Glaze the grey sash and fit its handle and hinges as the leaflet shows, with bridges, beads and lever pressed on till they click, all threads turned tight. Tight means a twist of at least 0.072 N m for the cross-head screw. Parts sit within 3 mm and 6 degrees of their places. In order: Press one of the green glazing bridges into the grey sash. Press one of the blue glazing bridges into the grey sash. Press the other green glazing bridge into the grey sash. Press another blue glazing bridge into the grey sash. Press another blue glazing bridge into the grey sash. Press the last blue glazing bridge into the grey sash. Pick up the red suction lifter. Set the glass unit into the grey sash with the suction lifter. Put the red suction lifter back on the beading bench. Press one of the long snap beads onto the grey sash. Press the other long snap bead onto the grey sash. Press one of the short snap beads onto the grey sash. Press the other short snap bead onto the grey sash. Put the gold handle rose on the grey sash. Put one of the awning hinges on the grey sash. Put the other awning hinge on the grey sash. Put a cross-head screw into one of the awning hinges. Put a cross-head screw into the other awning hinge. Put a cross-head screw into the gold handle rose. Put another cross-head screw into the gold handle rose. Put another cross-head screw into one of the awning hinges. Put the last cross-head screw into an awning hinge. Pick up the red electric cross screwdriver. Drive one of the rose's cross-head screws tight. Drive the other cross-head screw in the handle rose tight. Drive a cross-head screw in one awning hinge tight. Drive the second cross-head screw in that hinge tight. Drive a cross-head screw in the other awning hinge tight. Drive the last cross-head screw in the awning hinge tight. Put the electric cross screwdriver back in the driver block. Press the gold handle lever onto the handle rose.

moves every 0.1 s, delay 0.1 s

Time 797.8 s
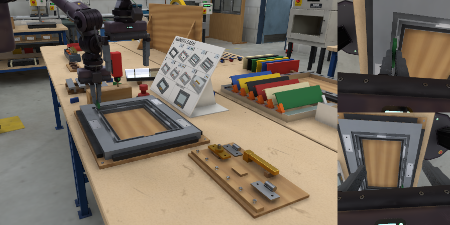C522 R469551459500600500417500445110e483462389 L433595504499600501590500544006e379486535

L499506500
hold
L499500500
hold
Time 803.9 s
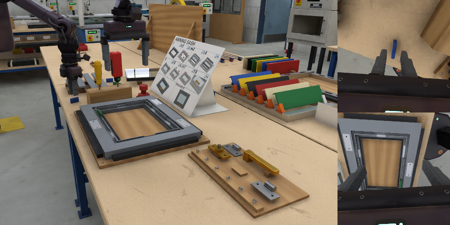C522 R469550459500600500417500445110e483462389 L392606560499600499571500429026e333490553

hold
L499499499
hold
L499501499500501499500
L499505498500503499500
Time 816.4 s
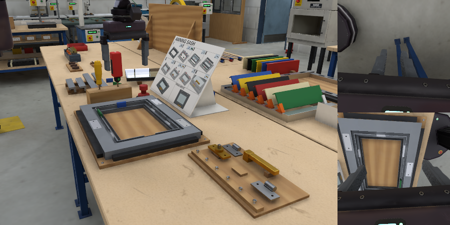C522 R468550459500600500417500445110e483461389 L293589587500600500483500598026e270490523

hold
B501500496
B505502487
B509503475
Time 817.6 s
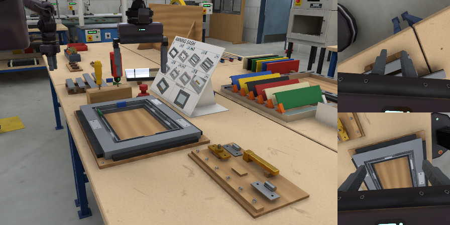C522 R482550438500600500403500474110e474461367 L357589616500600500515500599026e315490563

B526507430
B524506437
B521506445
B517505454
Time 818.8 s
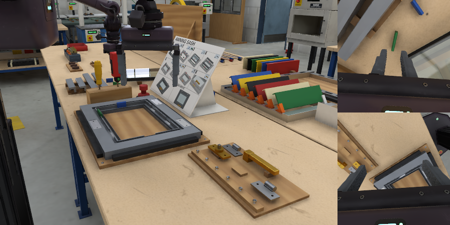C522 R488550414500600500400500508110e457461349 L429589623500600500547500588026e371490587

L500509498
L500520498
L501529498
L502532497
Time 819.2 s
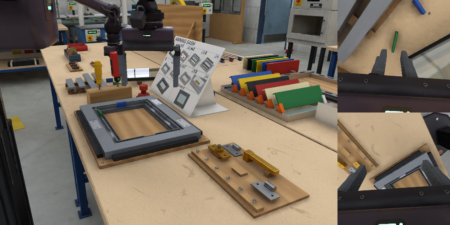C522 R488551413500600500400500508110e457461349 L430594622500600500547500588026e374490587

L501527498500500500500
L500517498
L500507498
L499501498
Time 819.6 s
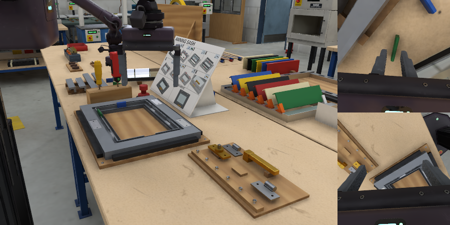C522 R488550414500600500400500508110e457461349 L431606622500600500547500588026e381491588

hold
hold
L499500501500505500500
L499502503500510500500
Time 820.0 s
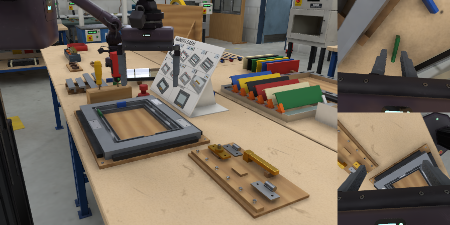C522 R488550413500600500400500508110e457461349 L430607622500600500547500588026e381491589

L499504502500508500500
L499506500500504500500
L499506499
L499505499
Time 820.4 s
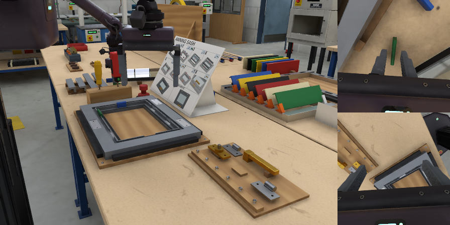C522 R488550414500600500400500508110e457461349 L430609623500600500556500583026e383492589

hold
L499500499
hold
hold
L499499499500500500474
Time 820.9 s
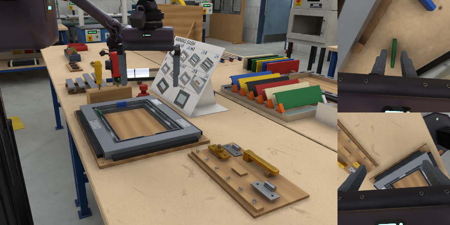C522 R488550414500600500400500508110e457461349 L430611623500600500556500583026e384492589

hold
hold
hold
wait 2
L500497499
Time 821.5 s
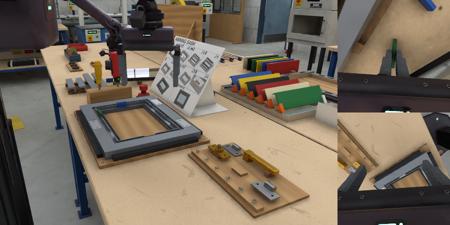C522 R488550414500600500400500508110e457461349 L430611623500600500557500583007e384492589

L500488499
L499477499
L499464498500502500500
L501454496500503500500
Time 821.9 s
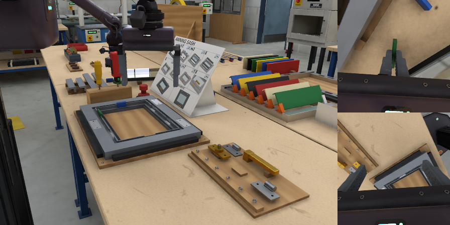C522 R488551414500600500400500508110e457461349 L430606623500600500557500583006e381491588

L509449489500504500500
L519450480500504500500
L532464469500505501500
L541480460500507501500
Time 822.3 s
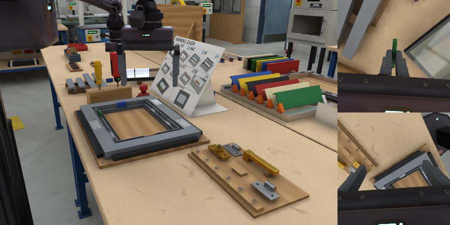C522 R488550413500600500400500508110e457461349 L435585619501600500561499579006e373489587

L545490455500506500500
L543495453499505500500
L539496450499504500500
L535497447500504500500e535498502
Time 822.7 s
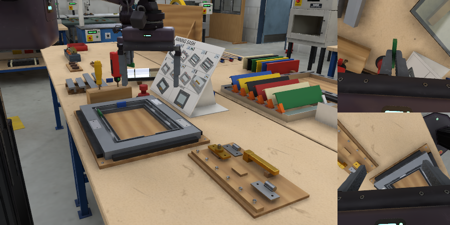C522 R488551414500600500400500508110e457461349 L454579600500600500568500573006e384489589

L529497444500505500500e535497500
L524497442500505500500e534498498
L518498440500505500500e532499496
L514499438500505500500e535499494
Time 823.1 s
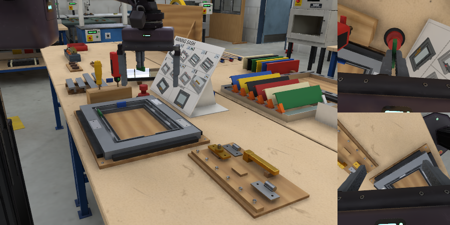C522 R488551413500600500400500508110e457461349 L468578576500600500573500569006e399489589

L510499437499505499500
L508499436499505500500e539498490
Re502500502 L507499437499505500500e545488484
L507499438500505500500e548487479
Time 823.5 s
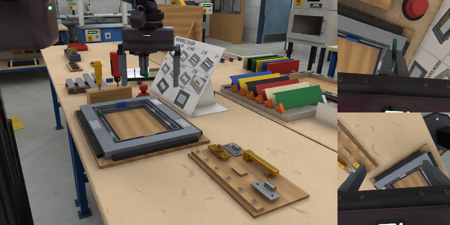C522 R488550413500600500400500508110e457461349 L474578548500600500578500563006e414488586

L505499437500505500500e549488473
L501500436500506500500e547490470
L496500438500506499500e543496467
L490501438499505500500e539499466
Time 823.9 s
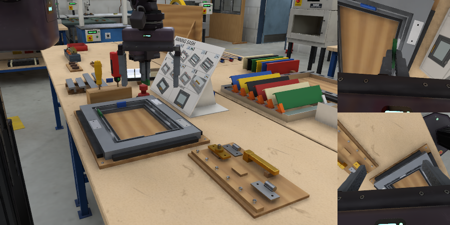C522 R488551413500600500400500508110e457462349 L476578520500600501583500556006e435483575

L483502440499504500500e537495460
L478501441499504500500e534496457
L472502443500504500500e530504458
L469504446500504500500e527509455
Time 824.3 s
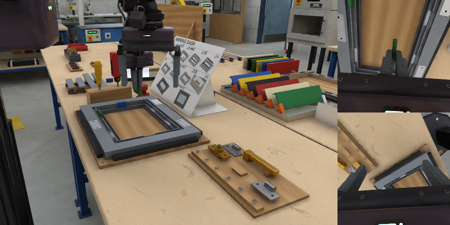C522 R488551413500600500400500508110e457461349 L470579493500600500587500550006e452481557

L468508448499505500500e523512452
L470515452499505500500e519511449
L476529465e514517457
L485538478499501500500
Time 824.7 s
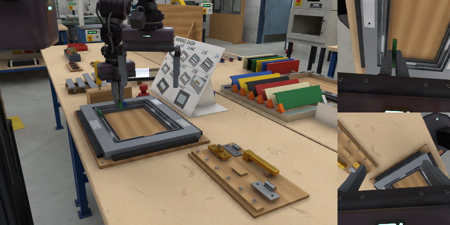C522 R488551413500600500400500508110e457462349 L457583469500600501590500544006e463485535

L492534490499501500500
L497524498
L499512501
L498503501
